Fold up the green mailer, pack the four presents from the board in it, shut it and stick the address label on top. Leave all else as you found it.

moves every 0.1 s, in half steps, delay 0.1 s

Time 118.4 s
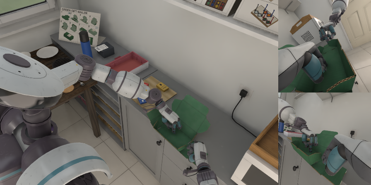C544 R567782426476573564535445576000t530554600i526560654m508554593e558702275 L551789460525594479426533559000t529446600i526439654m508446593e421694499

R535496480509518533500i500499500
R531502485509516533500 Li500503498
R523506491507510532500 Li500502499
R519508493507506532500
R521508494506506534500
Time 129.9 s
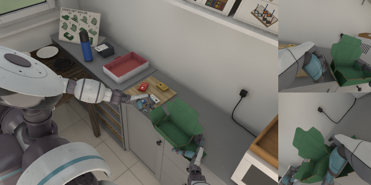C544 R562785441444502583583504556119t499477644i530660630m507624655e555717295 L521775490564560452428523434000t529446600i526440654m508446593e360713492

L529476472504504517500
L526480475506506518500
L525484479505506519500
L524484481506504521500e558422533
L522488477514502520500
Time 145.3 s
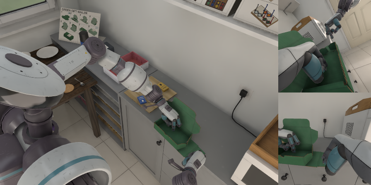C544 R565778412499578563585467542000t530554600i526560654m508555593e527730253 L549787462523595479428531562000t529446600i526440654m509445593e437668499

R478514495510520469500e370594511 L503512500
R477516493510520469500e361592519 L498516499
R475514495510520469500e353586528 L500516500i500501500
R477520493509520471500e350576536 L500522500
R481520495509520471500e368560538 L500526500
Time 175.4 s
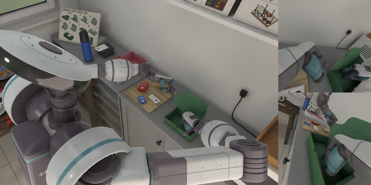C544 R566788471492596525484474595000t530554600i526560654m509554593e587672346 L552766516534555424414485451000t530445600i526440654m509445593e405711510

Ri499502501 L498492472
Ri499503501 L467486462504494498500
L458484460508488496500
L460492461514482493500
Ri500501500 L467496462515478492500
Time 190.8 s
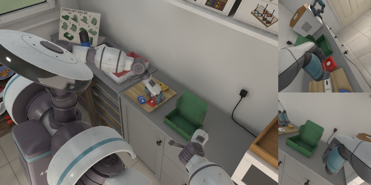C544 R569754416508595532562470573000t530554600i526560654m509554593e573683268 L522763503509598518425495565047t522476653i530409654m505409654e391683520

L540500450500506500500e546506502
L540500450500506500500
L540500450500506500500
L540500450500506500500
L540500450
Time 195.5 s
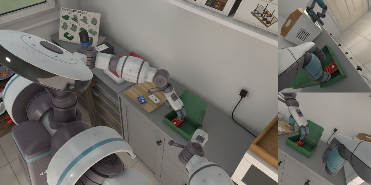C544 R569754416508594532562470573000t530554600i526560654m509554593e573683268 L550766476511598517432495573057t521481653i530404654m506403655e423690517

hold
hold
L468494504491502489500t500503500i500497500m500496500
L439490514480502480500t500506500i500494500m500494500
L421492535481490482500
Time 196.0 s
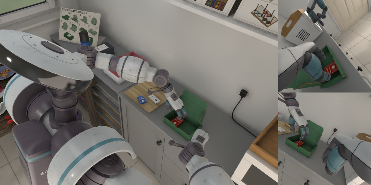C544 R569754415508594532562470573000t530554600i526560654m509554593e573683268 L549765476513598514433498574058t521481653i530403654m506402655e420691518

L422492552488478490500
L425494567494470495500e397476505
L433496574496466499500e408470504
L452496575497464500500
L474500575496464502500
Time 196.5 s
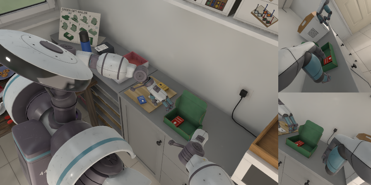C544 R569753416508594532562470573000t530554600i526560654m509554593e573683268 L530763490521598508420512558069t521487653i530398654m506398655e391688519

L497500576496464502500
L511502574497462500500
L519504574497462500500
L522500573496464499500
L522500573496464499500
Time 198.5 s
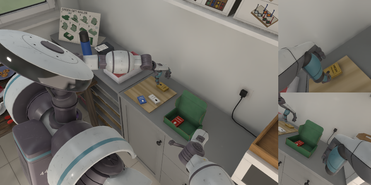C544 R569754416508594532562470573000t530554600i526560654m509554593e573683268 L540771561509599508422512439069t521487653i530398654m506398655e403699516

hold
hold
L499532492500498500500e503508497
L496562483e505522491
L496572486500498500500e505530488
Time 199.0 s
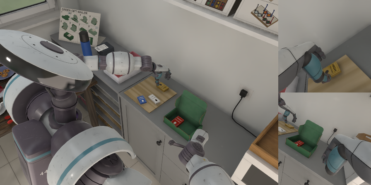C544 R569754416508594532562470573000t530554600i526560654m509554593e573683268 L539775559509599508422512438069t521487653i530398654m506398655e404700515

L498552499
L500530500
hold
hold
hold
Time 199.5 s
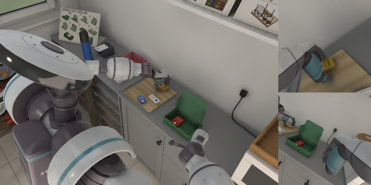C544 R569753416508594532562470573000t530554600i526560654m509554593e573683268 L539784559509599508423512438069t521487653i530398654m506398655e405705513

Lt500496500i500502500m500502500
Lt500493500i500506500m500505500
Lt500490500i500509500m500509500
Lt500488500i500510500m500510500
Lt500490500i500498500m500511500
Lt500495500i500495500m500510500
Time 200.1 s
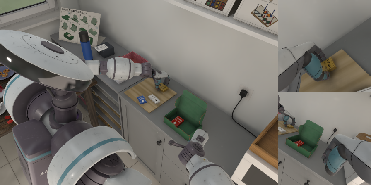C544 R569754416508594532562470573000t530554600i526560654m509554593e573683268 L539784559509599508423512438050t521477653i530407655m506407655e405705513

Lt501497499i500504499m500501499
Lt501491498i500511499m500502498
Lt501485497i500514499m501504498
Li500509499
Lt501484497i500511498m500507498
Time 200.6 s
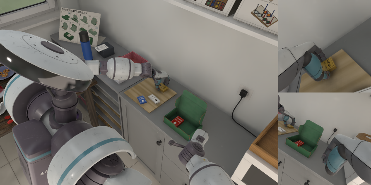C544 R569754416508594532562470573000t530554600i526560654m509554593e573683268 L539784559509599508423512438048t522476653i530408654m506408655e405705513

hold
hold
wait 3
L500494500
L500464500
L498432496500502500500
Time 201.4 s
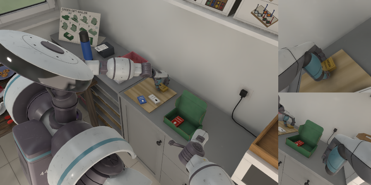C544 R569754416508594532562470573000t530554600i526560654m509554593e573683268 L539784558509599508423512438047t522476653i530408654m505408654e405705513

L493426481502510501500
L485448462503518503500
L481470439503526503500
L477482428504534501500e454472508
L475488421504536501500e455472507
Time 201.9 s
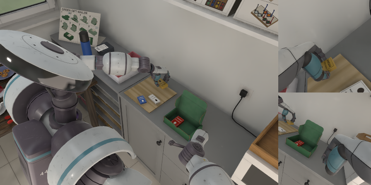C544 R569754416508594532562470573000t530554600i526560654m509554593e573683268 L537770551509599510416513448047t522476653i530408654m505408654e397698516

L473488420504536501500e458474506
L473490420504538501500
L473492420503538503500
L475488421503538503500
L475490418503538503500
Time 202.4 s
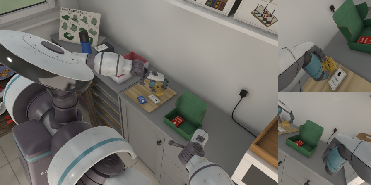C544 R569754416508594532562470573000t530554600i526560654m509554593e573683268 L530766530512599512403514480047t522476653i530408654m505408654e386692517

L476490420504538501500t500484497m501506499
L483490421504538501500
L492492425504538501500
L505496429502538501500e518482507
L520498433502536501500
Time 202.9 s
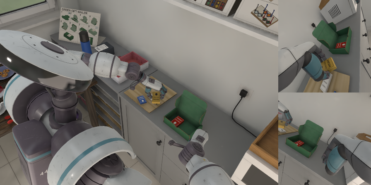C544 R569754416508594532562470573000t530554600i526560654m509554593e573683268 L524764509515598513402513515047t521476653i530409654m506408655e381687518

L532498438502536501500
L539502438500538500500
L542500441501538498500
L543500442501536498500
L545502441501536498500e564508502
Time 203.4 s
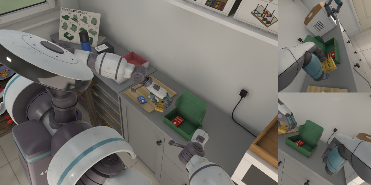C544 R569754416508595532562470573000t530554600i526560654m509554593e573683268 L532764492519598510413512548047t521476653i530409654m506408655e392687520

L546502442501534498500
L552502444501530498500
L565506448500522500500
L577508449500514500500e593518486
L584510450500510500500e596516482
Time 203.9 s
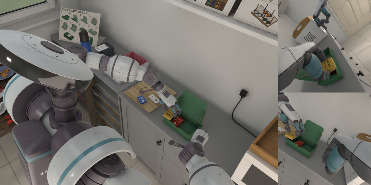C544 R569754416509594532562470573000t530554600i526560654m509554593e573683268 L546764477522597505430512571047t521476653i530409654m506408655e411691518

L584512453500508500500e593518476
L572522464500506500500e579522475
L553536477
L529552490501502498500
L512560502
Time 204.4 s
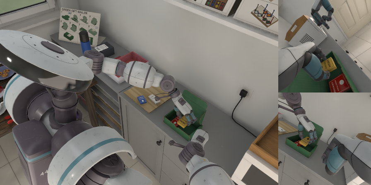C544 R569754415508595532562470573000t530554600i526560654m509554593e573683268 L566770466521598503435512575047t521476653i530409654m506408655e433696513

L502562507
L502554504e506524487
L502534501
Lt502484497
L498500499
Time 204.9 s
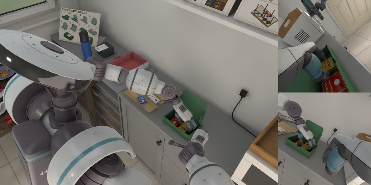C544 R569754416508594532562470573000t530554600i526560654m509554593e573683268 L568784466522597503436512576047t521476653i530409654m506408655e436704508

hold
hold
hold
L500502500
L500506500
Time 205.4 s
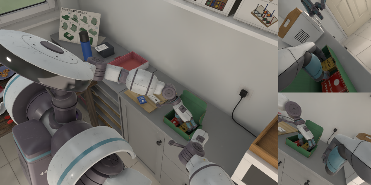C544 R569754416508594532562470573000t530554600i526560654m509554593e573683268 L568784466522597503436512576047t521476653i530409654m506408655e436704509

L500508500
L500510500
L500498500
hold
L500496500
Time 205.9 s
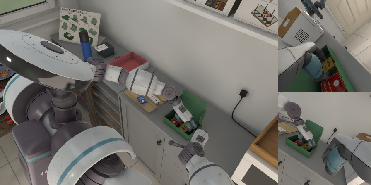C544 R569754416508595532562470573000t530554600i526560654m509554593e573683268 L568785466522597503436512576047t521476653i530409654m506408655e436704508

hold
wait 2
Lt501490499i499506499m500504499
Lt500498500i500501500m500501500
Lt500501500i500499500m500499500
L500496500
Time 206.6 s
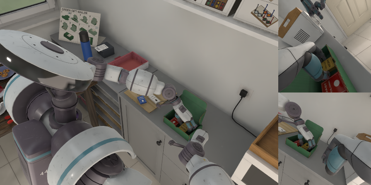C544 R569754416508594532562470573000t530554600i526560654m509554593e573683268 L568785466522597503436512576048t521477653i530408654m506408655e436704508

L500476500t500501500i500499500m500499500
L498454499i500499500m500499500
L496444499t500503500i500496500m500496500
L491446498i500497500m500496500
L477444493e478464520
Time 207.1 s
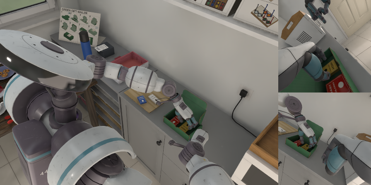C544 R569754416508594532562470573000t530554600i526560654m509554593e573683268 L567777466522597504436512576053t521479653i530406654m506406655e434700510

L465442492i500499500
L474462497t500501500
L490490497
hold
hold
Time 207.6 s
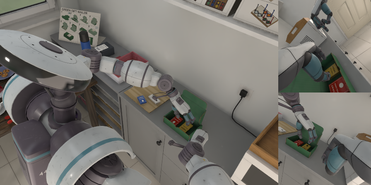C544 R569754415508595532562470573000t530554600i526560654m509554593e573683268 L562766465522597504436512576057t521481653i530403654m506403655e429694514

hold
hold
L457494524505500504500t500503500i499496500m500497499
L420492545509500508500t500505500i499495500m500495499
L422492549509498508500m500496500e435468524
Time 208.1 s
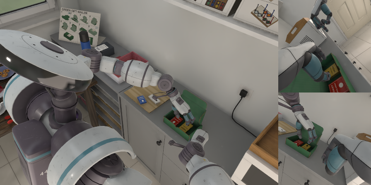C544 R569754415508594532562470573000t530554600i526560654m509554593e573683268 L559766466521598505436510576059t521481653i530402654m506402655e427693515

L439496538505496507500
L452498533503496505500
L456496534503494505500
L457496539502490504500
L455496544502488501500
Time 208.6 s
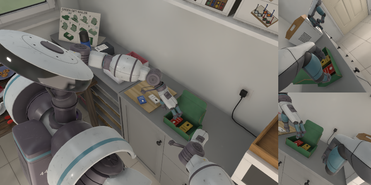C544 R569754416508594532562470573000t530554600i526560654m509554593e573683268 L542764477516598511433503574067t521486653i529399654m506398655e412688519

L454498545500486500500e448482506
L454498548499484502500
L444498560499474502500
L435500568499466502500
L440500562497466500500
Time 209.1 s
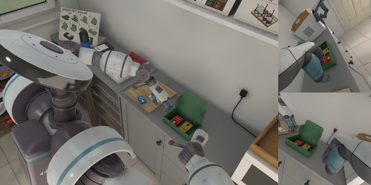C544 R569754416508594532562470573000t530554600i526560654m509554593e573683268 L530763491513598513422502562067t521486653i529399654m506398655e396683521

L453502547497470500500
L463506537497468500500
L468506535496466502500e461490496
L466508537496464502500e461490496
L465506538497464500500
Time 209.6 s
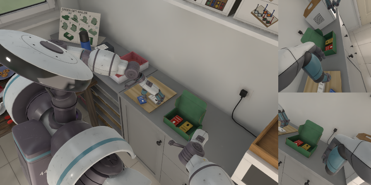C544 R569754416508594532562470573000t530554600i526560654m509554593e573683268 L517764503508599513406503535067t521486653i529399654m506398655e381681520

L462508536497464500500
L463506537497464500500
L465510536496466502500
L468510538496466502500
L471512541496466502500
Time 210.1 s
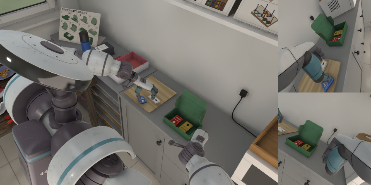C544 R569754416508594532562470573000t530554600i526560654m509554593e573683268 L507766514503599512400503502067t521486653i529399654m506398655e371680517

L474518546497464500500
L482530555497462500500
L491536560496466499500
L498524540497478500500
L500510516
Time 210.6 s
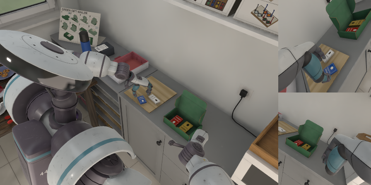C544 R569754415508594532562470573000t530554600i526560654m509554593e573683268 L501772527500600507405502469067t521486653i529399654m506398655e367683516

hold
hold
hold
hold
L498528499494502498500e503502500
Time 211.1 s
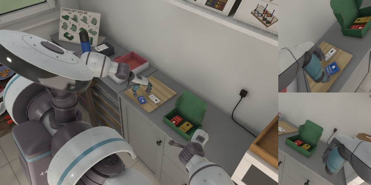C544 R569754415508594532562470573000t530554600i526560654m509554593e573683268 L501773529499600507406501465067t521486653i529399654m506398655e368684516

L497554497488502495500e504508498
L496556499491500495500
L498542499497500497500
L498524499
hold
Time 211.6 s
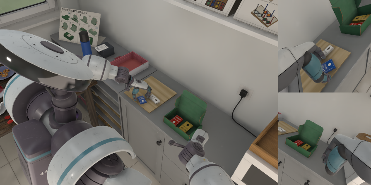C544 R569754416508595532562470573000t530554600i526560654m509554593e573683268 L501784528501600501406502466067t521486653i529399654m506398655e369687515

hold
hold
hold
L500504500
L500506500
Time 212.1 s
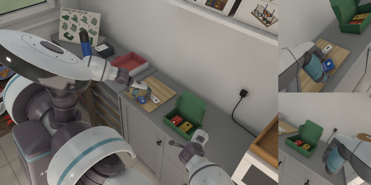C544 R569754416508594532562470573000t530554600i526560654m509554593e573683268 L501785528501600502406502466067t521486653i529399654m506398655e369687515

L500508500
L500506500
L501506498
L501508498
L500500500
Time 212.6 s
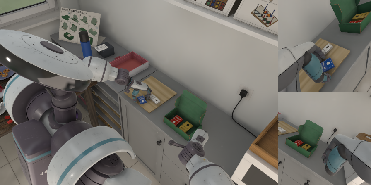C544 R569754416508594532562470573000t530554600i526560654m509554593e573683268 L501786528502600502406502466067t521486653i529399654m506399654e370688515

hold
hold
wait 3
Lt500497500i500501500m500501500
Lt500494500i500505500m500504500
Lt500491500i500508500m500508500
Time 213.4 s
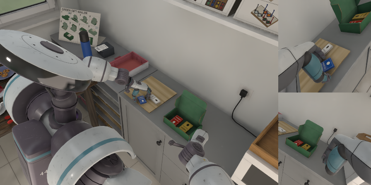C544 R569754416508594532562470573000t530554600i526560654m509554593e573683268 L501786528501600502406502466065t521485653i529399654m506399654e370688515

Lt500499500i501510500m500511500
Li501511500m500512500
Lt500501500i500511500m500511500
Lt500496500i500499500m500498500
L498502499t501491499i500498499m500496499
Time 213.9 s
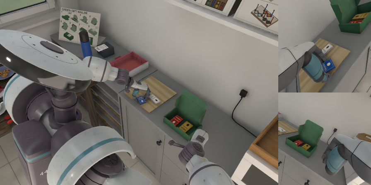C544 R569754416508594532562470573000t530554600i526560654m509554593e573683268 L501786528502600502406502466050t521485653i530413655m506414655e370688515

Lt501487499i500500499m500496499
hold
hold
L504500501
hold
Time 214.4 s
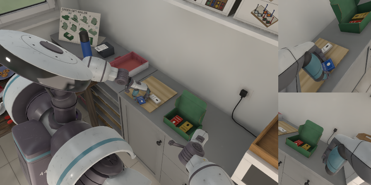C544 R569754416508594532562470573000t530554600i526560654m509554593e573683268 L501786528501600501406502466046t522478653i530412654m506410654e369688515

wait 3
L503498500
L503470500
L503434500500502500500
L509424492503508500500t500492499i500506500m500505500
L518442479503516500500t500493499i500507499
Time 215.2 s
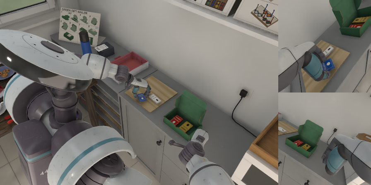C544 R569753416508594532562470573000t530554600i526560654m509554593e573683268 L501777528501600502406502467044t522475653i530411654m506410654e368685515

L524464471504526501500t500493499i500508499m500505500
L531472466507532501500t501491499i500508499m500505500
L535480462508536499500m500504499
L535482459508536499500
L535484459507536501500e535492511
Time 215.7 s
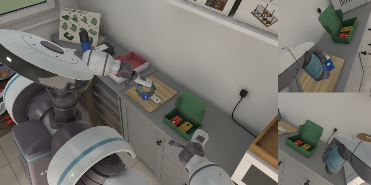C544 R569754416508595532562470573000t530554600i526560654m509554593e573683268 L509769519503600508400503494041t522475653i530414654m506413654e371682517

L535482459507536501500e538490511
L538484458507534501500e536494510
L536488457506532500500
L532492459503528500500
L530492465503524500500
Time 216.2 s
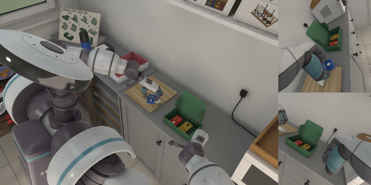C544 R569754416508595532562470573000t530554600i526560654m509554593e573683268 L518765508506599513403502526042t522475653i530414654m506413654e381681520

L527494468503522500500
L527498465503522500500
L537496453501526498500
L550498438501532498500e561506505
L558498428501536498500
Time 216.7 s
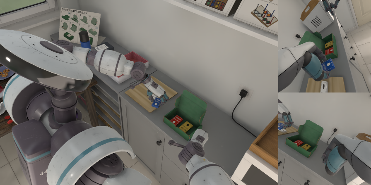C544 R569754416509595532562470573000t530554600i526560654m509554593e573683268 L527763497510598514412502547042t522475653i530414654m506413654e390683520

L559500427501538498500
L563502435500534500500
L571504447500528500500
L581510466499520502500e595516486
L588520483499514502500e596516482
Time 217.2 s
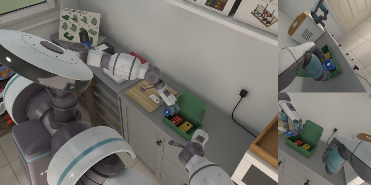C544 R569754416509595532562470573000t530554600i526560654m509554593e573683268 L544764480514598511430502572041t522475653i530414654m506413654e411687520

L568536497
L537556502500502500500
L513560506
L502550504
L497534503
